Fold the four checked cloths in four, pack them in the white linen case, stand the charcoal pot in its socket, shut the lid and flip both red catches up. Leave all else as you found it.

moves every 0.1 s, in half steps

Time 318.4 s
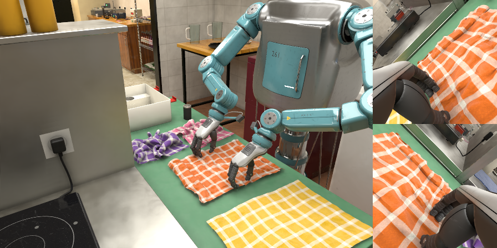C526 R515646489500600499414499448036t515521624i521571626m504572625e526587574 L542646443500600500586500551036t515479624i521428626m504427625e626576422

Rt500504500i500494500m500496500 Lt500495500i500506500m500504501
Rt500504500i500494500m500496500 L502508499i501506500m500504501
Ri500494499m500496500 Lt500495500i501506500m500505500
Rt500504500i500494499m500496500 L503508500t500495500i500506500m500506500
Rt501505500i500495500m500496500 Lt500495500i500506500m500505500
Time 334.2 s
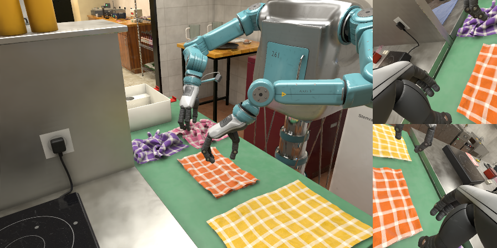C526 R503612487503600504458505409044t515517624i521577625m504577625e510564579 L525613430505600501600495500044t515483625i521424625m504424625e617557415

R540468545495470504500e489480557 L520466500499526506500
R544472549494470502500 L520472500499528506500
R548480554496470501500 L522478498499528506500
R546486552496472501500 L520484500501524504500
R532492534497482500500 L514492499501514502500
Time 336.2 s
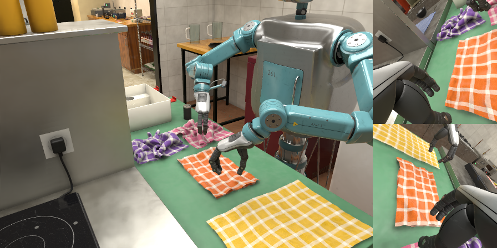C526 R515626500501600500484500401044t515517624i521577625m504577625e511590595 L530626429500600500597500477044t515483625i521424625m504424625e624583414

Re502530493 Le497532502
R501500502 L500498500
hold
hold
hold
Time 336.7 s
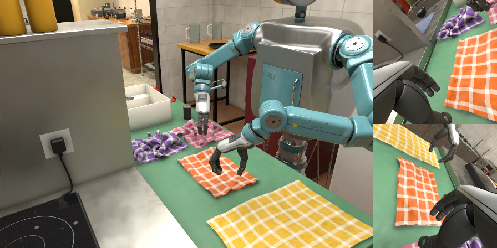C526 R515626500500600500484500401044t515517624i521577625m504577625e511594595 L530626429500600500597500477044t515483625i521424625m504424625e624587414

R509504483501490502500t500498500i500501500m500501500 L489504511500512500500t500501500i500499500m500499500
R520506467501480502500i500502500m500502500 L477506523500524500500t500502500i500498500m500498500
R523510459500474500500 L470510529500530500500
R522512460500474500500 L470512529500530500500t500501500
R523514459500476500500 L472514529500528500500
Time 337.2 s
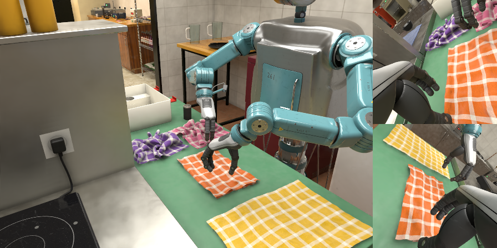C526 R520628492500600500503500400048t515516624i521578625m504578625e511595587 L524628436500600500590500456048t515485625i521422625m504422625e616588417

R523514459500476500500 L472514529500528500500
R525516457500474500500 L474516531500530500500
R525516457500474500500 L475516533500530500500
R525518457500476500500 L475516533500528500500
R525518457500476500500 L474518535500528500500
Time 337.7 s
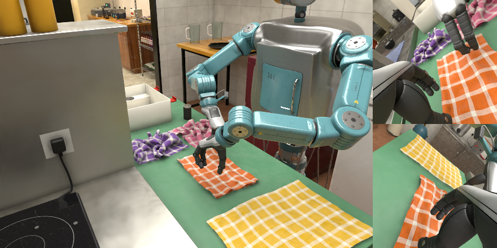C526 R526633480500600501526501403048t515516624i521578625m504579625e512596574 L517632444500600500575500434048t515485625i521422625m504422625e605589422

R528520452500476500500 L474522541500526500500
R530522448499478498500 L472522542500522500500
R530526451499480498500 L474524541500522500500
R525530460498482501500 L479528535498522501500
R514538476498488501500 L486540521498516501500
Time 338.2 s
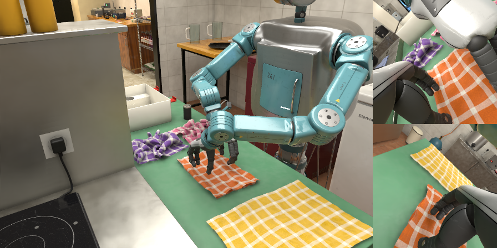C526 R534639468500600500544500410048t515516624i521578625m504579625e516596561 L510639454500600500559500419048t515485625i521422625m504422625e594590431

R505544491500492500500 L495544507500508500500
R502532499 L500532503
hold
hold
hold
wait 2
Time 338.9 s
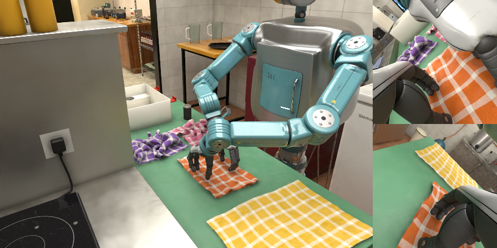C526 R534645468500600501546500411048t515516624i521578625m504579625e518598559 L510645455500600500557500418048t515485625i521422625m504422625e592592433

R500502500 L500502500
R500506500 L500506500
R500508500 L500508500
R500506500 L500506500
R500506500 L500506500
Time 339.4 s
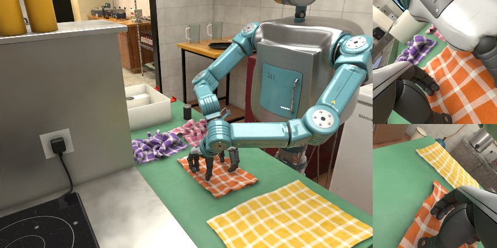C526 R534646468500600500546500411048t515516624i521578625m504578625e519599559 L510646455500600500557500418048t515485625i521422625m504422625e592592434

R500506500 L500506500
R500508500 L500506500
hold
L500506497
Rm501500501
Ri501501500
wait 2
Rt500505500i500495500m500495500 Lt500494500i500505500m500504500
hold
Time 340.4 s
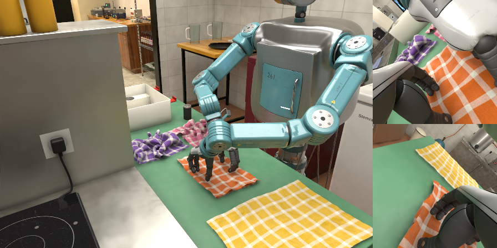C526 R534646468500600500546500411047t515515624i522577625m505577625e519599559 L510646455500600500557500418046t515484625i521423625m504423625e592593434

Rt500505500m500495500 Li500505500m500504500
Rt500505500i500496500m500495500 Lt500495500i500505500m500504500
Ri500496500m500495500 Li500505500m500504500
Rt500504500i500496500m500495500 L502508499t500495500i500505500m500504500
R500506500t500505500i500496500m500495500 Lt500495500i500505500m500504500
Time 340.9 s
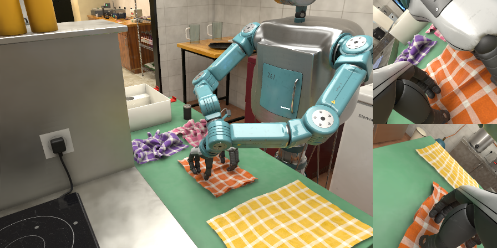C526 R534646468500600500546500411035t515520624i521570625m505569625e519599559 L510646455500600500558500418033t515478625i521430625m504429625e592593434

Ri500496500m500495500 L502506499t500495500i500505500m500504501
Rt500505500i500496500m500495500 Lt500495500i500505500m500504501
Rt500505500i500496500m500495500 Lt501494500i500506500m500505500
Rt500506500i500496500m500495500 Lt500494500i500506500m500506500
Rt500506500i500496500m500495500 Lt500495500i500506500m500505500
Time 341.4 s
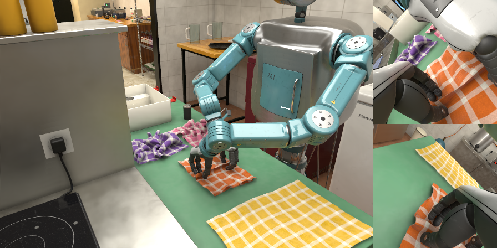C526 R534646468500600500546501411023t515525625i521564625m505561625e519599559 L510646455500600500557500418018t515470625i521437626m504436625e592593434

Rt501506500i500496500m500495500 Lt500494500i500506500m500505500
Rt501506500i500496500m500495500 Lt500494500i500507500m500506500
Rt501506500i500496500m500495500 Lt500493499i500507499
Rt500506500i500496500m500495500 Lt500493499i500508499m500506500
Rt500507500i500496500m500495500 Lt500493499i500507499m500506499
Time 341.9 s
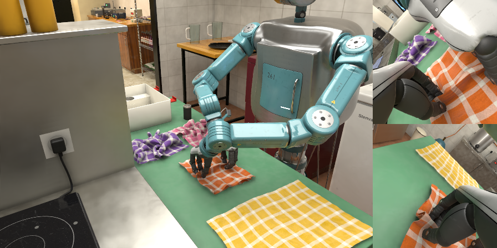C526 R534646468500600500546500411009t515532625i521558625m505554626e519599559 L510646455500600500558500418003t515463625i521445626m505445626e592593434

R500506503t500507499i500496500m500495499 Li500507499m500506500
Rt500507499i500495500m500495499 Lt500497500i500502500m500505500
Rt501507499i500495500m500495500 Lt500499499i500502499m500506499
Rt501502500i500495500m500499500 L500506497t501492498i499507498m500502499
Rt501502499i500494499 Lt501484495i499512496m500504497
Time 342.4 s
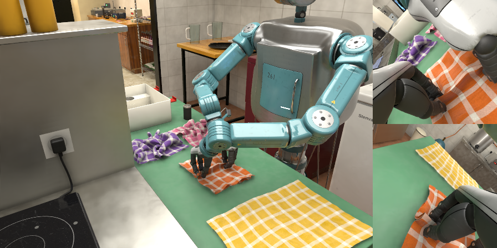C526 R534646468500600500546500411002t515535626i522553626m504551626e519599559 L510646455500600500557500418000t515464625i521448626m504450626e592593434

Rt501508498i499496499m500497499 Lt502477492i498515494m500506496
Rt502516495i499492496m500494497 Lt502475491i498516493m500507496
Rt503523492i498488494m500492496
Rt503525491i498487494m501492496
R500508500m501492496 Li499517493
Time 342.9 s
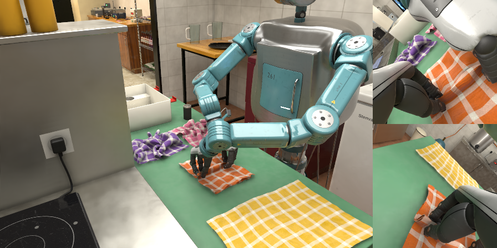C526 R534646468500600500546500411000t514537625i520551625m504550626e519599559 L510646455500600500557500418000t515462625i521448626m504450625e592593434

hold
hold
Ri501486494 L500506497
R501506502
hold
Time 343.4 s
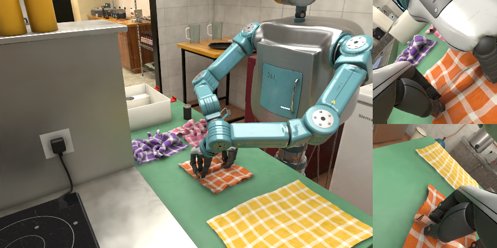C526 R534646468500600500546500411000t515538625i521552626m504550626e519599559 L510646455500600500557500418000t514462625i517447626m504450625e592593434

hold
hold
R501508502
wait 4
R501506502
hold
hold
R498486501 L500486497
R498464501 L500464497
R496448498 L499446496
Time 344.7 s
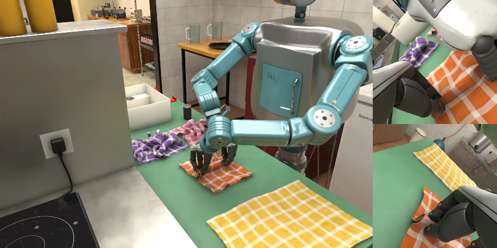C526 R534641468500600500546500411000t515538625i522552626m504550626e518598559 L510641454500600500557500418000t514462625i517447626m504450625e592592433

R496446498 L500444497
R496446498 L499448496
R495448497 L501448494
R493448495 L499448493
R495448494 L497448492500498500500
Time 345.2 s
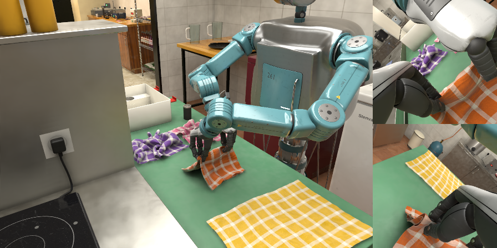C526 R532627467500600500546500411000t515538625i522552626m504550626e515592557 L510627453500600500558500418000t514462625i517447626m504450625e592586429

R494448489 L495448491
R496450488 L494448489
R496448485 L494450487
R495450484 L495450484500498500500
R496450482 L495450484
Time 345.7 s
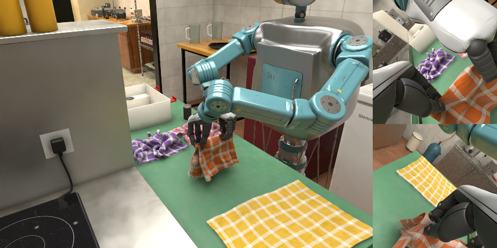C526 R531613463500600501546501411000t515538625i522552626m504550626e513585552 L509613449500600500559500419000t514462625i517447626m504450625e590580428

R499450483 L496450482500498500500
R500452480 L500452480500498500500
R501452479 L503454478
R501452476 L501452476500498500500
R504456476 L503456478e500468490
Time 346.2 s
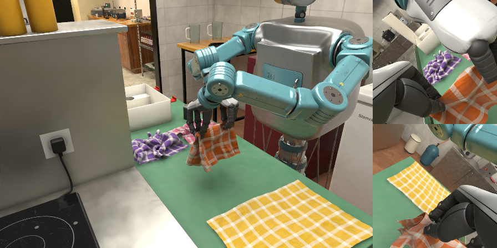C526 R531600458500600501546501411000t515538625i522552626m504550626e513577545 L509600444500600500560500420000t514462625i517447626m504450625e588573426

R503474485 L502472486
R501492494 L501490494
hold
hold
hold
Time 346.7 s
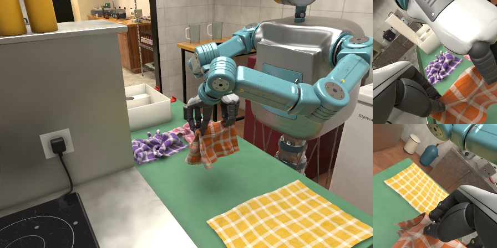C526 R531598456500600501546500411000t515538625i522552626m504550626e514574543 L509598443500600500560500420000t514462625i517447626m504450625e588570425

hold
R500500500
hold
hold
hold
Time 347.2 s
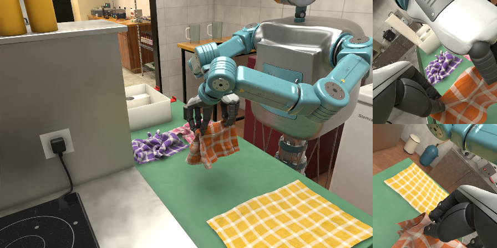C526 R531598456500600501546501411000t515538625i522552626m504550626e514574543 L509598443500600500560500420000t514462625i517447626m504450625e588570425

B500499500
B500495500
B500487500
B500478500
B500470500
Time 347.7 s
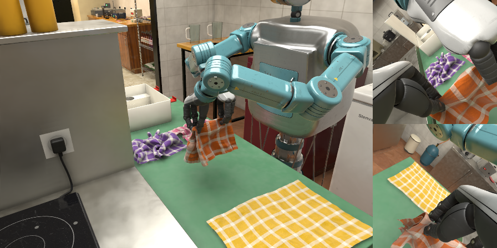C526 R528598462500600501546501411000t515538625i522552626m504550626e511574547 L505598448500600500560500420000t514462625i517447626m504450625e586570429

B500462500
B500455500
B500449500
B500443500
B500439500
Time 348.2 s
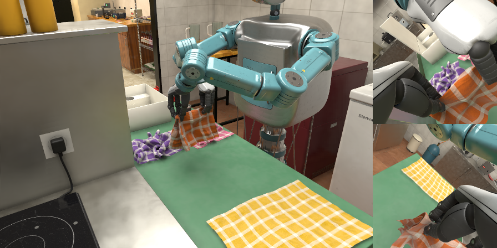C526 R513598486500600501546501411000t515538625i522552626m504550626e498574570 L491598472500600500560500420000t514462625i517447626m504450625e572570452

B500436500
B500433500
B500432500
B500432500
B501433500
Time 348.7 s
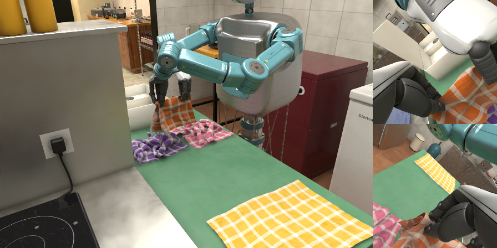C526 R494598518500600500546500411000t515538625i522552626m504550626e478574602 L471598505500600500560500420000t514462625i517447626m504450625e553570484

B501435500
B500438500
B500442500
B500447500
B500452500
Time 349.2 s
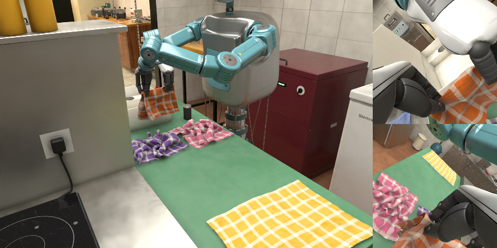C526 R477598546500600500546500411000t515538625i522552626m504550626e461574630 L454598532500600500560500420000t514462625i517447626m504450625e535570512

B500459500
B500467500
B500475500
B500483500
B500492500
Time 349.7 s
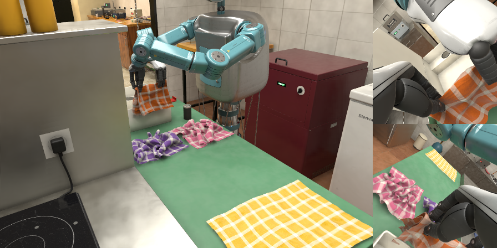C526 R469598559500600500546500411000t515538625i522552626m504550626e452574645 L447598545500600500560500420000t514462625i517447626m504450625e526570527

hold
hold
hold
hold
hold
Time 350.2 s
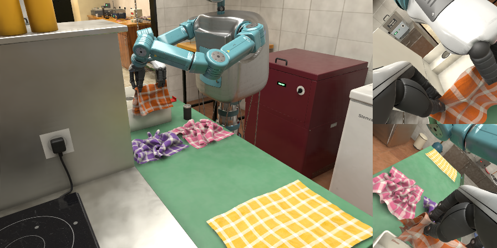C526 R469598558500600501546501411000t515538625i522552626m504550626e452574645 L447598545500600500560500420000t514462625i517447626m504450625e526570527

hold
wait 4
R498502501 L498500501
R490508513 L490508513
R483514526 L483514526
R479518532 L479520532
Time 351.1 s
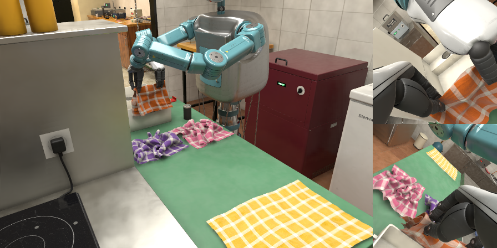C526 R467600562500600500546500411000t515538625i522552626m504550626e451576648 L444600548500600500560500420000t514462625i517447626m504450625e525571529

R479522529 L482522529
R483526524 L484526525
R486528521 L487530523500498500500
R488532520 L488532520
R489536519 L488534517
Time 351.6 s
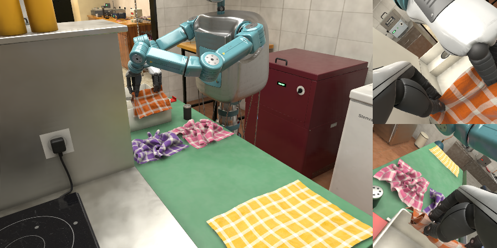C526 R463608568500600500546500411000t515538625i522552626m504550626e449581655 L440608555500600500561500421000t514462625i517447626m504450625e522574533

R491538517 L490538516501498502500
R491538517 L491540517
R491538517 L491538517500498500500
R489538519 L489536519
R488536517 L489536519500498500500
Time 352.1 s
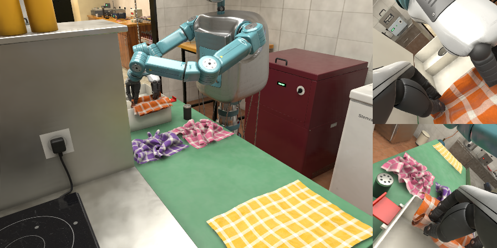C526 R460618573500600500546500411000t515538625i522552626m504550626e449586661 L438618559500600500562500422000t514462625i517447626m504450625e520578536

R488538517 L491538517
R491538517 L490538516500498500500
R491538517 L490536516500498500500
R489534519 L489536519500496500500
R489534519 L490536520
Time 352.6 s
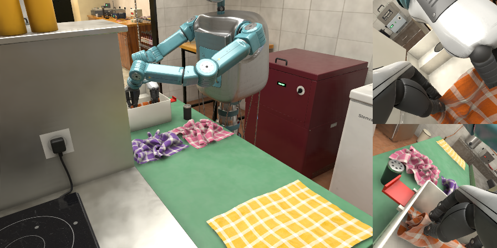C526 R457627577500600500546500411000t515538625i522552626m504550626e449591667 L435628564500600500564500423000t514462625i517447626m504450625e519582541

R489532521 L489532521498498501500
R487530523 L487528523498498501500
R486526524 L484526525501496502500
R484526528 L484526528
R484524531 L484524531500496500500
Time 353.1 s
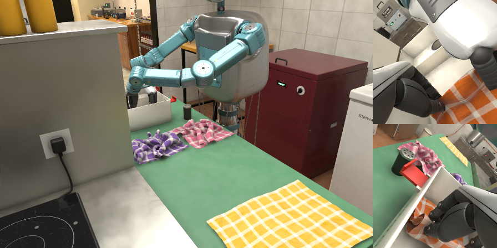C526 R453635584500600500546500411000t515538625i522552626m504550626e450595673 L431635571500600500566500424000t514462625i517447626m504450625e516585547

R482522532 L482522532
R482520532 L481520530500496500500
R482518532 L482518532
R482516532 L482516532500496500500e483490524
R480514533 L482514535498496501500e481484525
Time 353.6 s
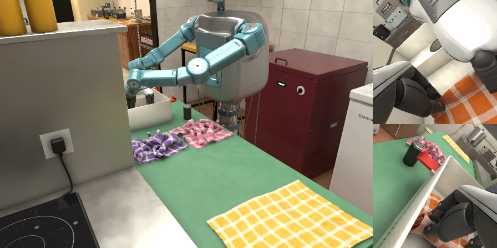C526 R449640593500600500546500411000t515538625i522552626m504550626e450596681 L426640579500600500568500427000t514462625i517447626m504450625e511584555

R479512535 L480510533498496501500e479482529
R480510533 L480508533500496500500e480484533
R489506521 L488506520e486490521
L496502508
hold
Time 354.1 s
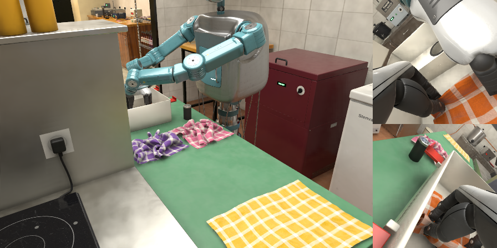C526 R445641598500600500546500411000t515538625i522552626m504550626e450596687 L423641585500600500570500428000t514462625i517447626m504450625e508581560

hold
hold
R498502501t502519492i498489495m500494496 L497504500500498500500t503480492i503516494m501504498
R496504501497500500500t501505497i499502499m500505499 L496506498t502495497i504503498m501493500
Rt500489499i499516500m500519501 L494504499500498500500t501511499i503486500m500481501
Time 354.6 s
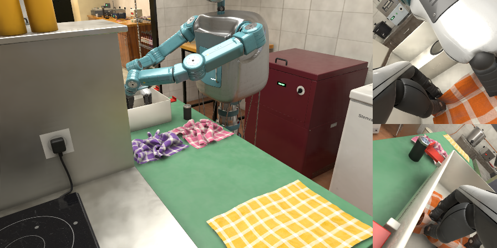C526 R445642598500600499546499411000t515538624i521554625m504553625e450596687 L423642584500600500570500429000t515462624i521447626m504446625e507581561

R498502501500500500500t500483500i499517501m500521500 Lt500517499i500481500m500484500
Rt500482501i500518500m500516500 Lt500519500i500481499m500485500
Rt500491500i500509499 L502500499t500510500i500490499
Rt500497500i500503499m500502500 Lt500503500
Li500499500
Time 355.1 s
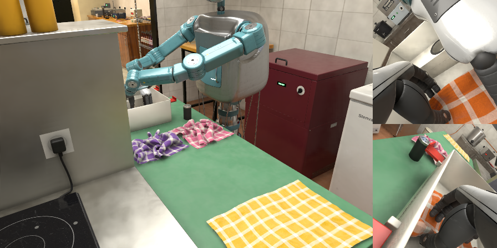C526 R445642598500600500546500411037t515521624i521572625m504573626e450597687 L423642584500600500571500429037t515479624i521427625m504428625e507581562

Li500501500
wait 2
R499472498 L500470500e504484476
R500442497 L502440499
R500426497500502500500 L505428496501498502500
R501428502e481468502 L506428498
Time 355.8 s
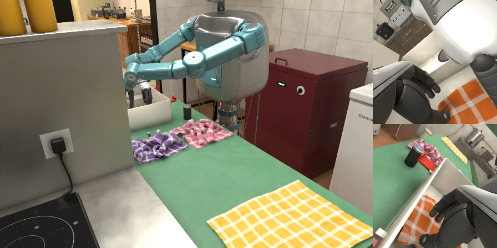C526 R445632598500600500545500411036t515521624i521572625m504573626e448593687 L423632584499600500571500430036t515479624i521428625m504428625e508577555

R500424503500506500500 L508422494502496499500
R500420503500508500500 L509420493502494499500
R502422503500510500500 L514422489500494500500
R504428505500510500500 L517430486500494500500
R503446508502514499500 L520446484500490500500
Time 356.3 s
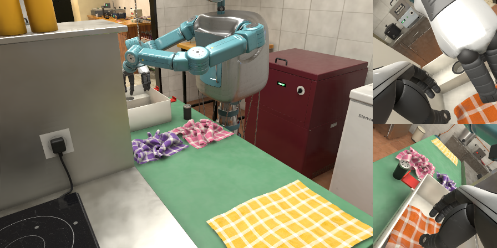C526 R445612599500600500539500408036t515521624i521572625m504573626e443585687 L426612582499600500574501433036t515479624i521428625m504428625e511570545

R503462508502516499500 L520460484500486500500
R503472508500522500500 L524474481502480499500e523486461
R505478509500526500500 L527480479502476499500
R507482515500528500500 L531482478500474500500
R508484519499528498500 L534484476500474500500
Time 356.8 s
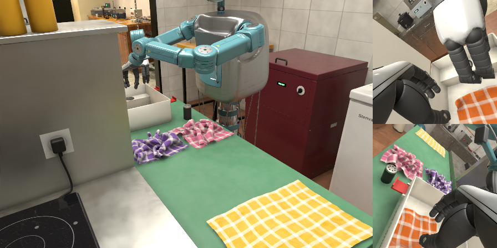C526 R447605601500600500519500402036t515521624i521572625m504573626e442582691 L433605577499600500586501448036t515479624i521428625m504428625e518567535

R507486522499528498500 L537484473500474500500
R509486524500528500500 L540486471502474499500
R510488525500530500500 L544488468500474497500
R511490527500530500500 L547490466500472497500
R510492533500528500500 L550492463500472500500
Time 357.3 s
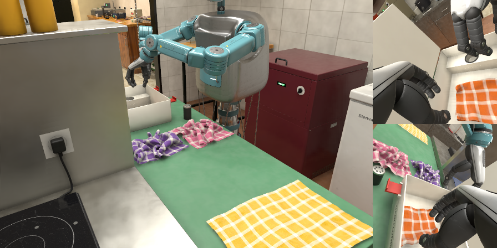C526 R449601608500600499492499400036t515521624i521572625m504573626e443581698 L444601569500600500596500471036t515479624i521428625m504428625e528566524

R512492534500528500500 L554492462500474500500
R513492536502528499500 L557494460500474500500e553492464
R514494537502528499500 L561496457502474499500
R514498540500528500500 L564498455500474497500
R515498539500526500500 L562498459500474497500
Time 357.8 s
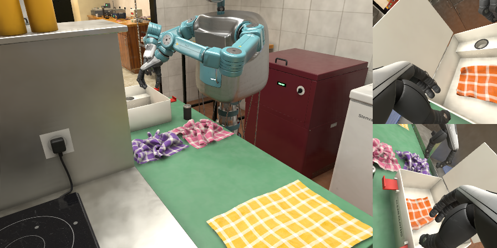C526 R452599618500600499467499406036t515521624i521572625m504573626e444581706 L459600558499600501600501495036t515479624i521428625m504428625e543565515

R510498525500518500500 L539498475499484498500
L514500489
L500502497500500500500
hold
hold
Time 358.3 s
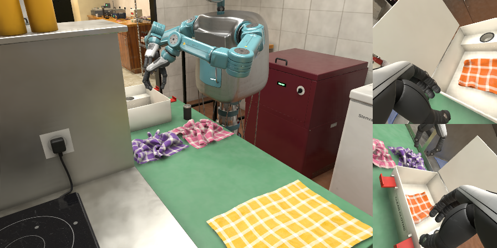C526 R453599621500600499459499409036t515521624i521572625m504573626e445580708 L465600554499600500600501502036t515479624i521428625m504428625e548565513

hold
hold
B500503500
B500508500
R502500499 B500513500
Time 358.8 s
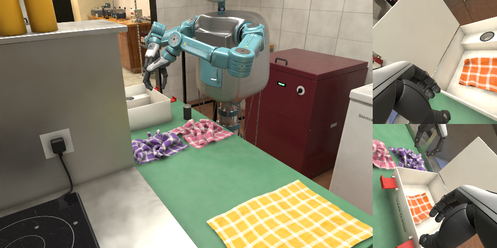C526 R455599619500600499459499409036t515521624i521572625m504573626e446580707 L466599553499600500600501502036t515479624i521428625m504428625e549565512

B500519500
B500524500
B500529500
B500534500
B500539500
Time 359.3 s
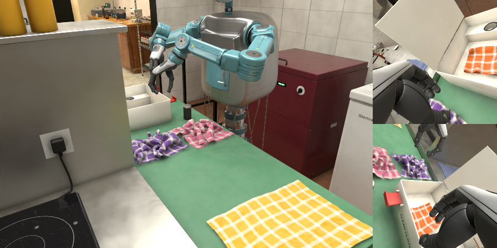C526 R463599606500600499459499409036t515521624i521572625m504573626e453580695 L474599539499600500600501502036t515479624i521428625m504428625e556565500

B500543500
B500547500
B500551501
B500555501
B500559500
